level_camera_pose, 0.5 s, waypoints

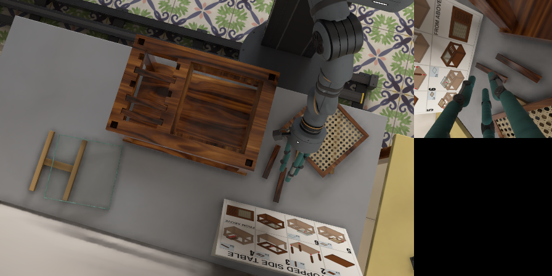R 262 1257 81, -16 78 -60, -72 32 61, 35. Base. Camera 1350, 0 99 15, 100 0 0
R566814270484578440428532561035 B500500500

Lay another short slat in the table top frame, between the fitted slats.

R562832260482579441428531562035
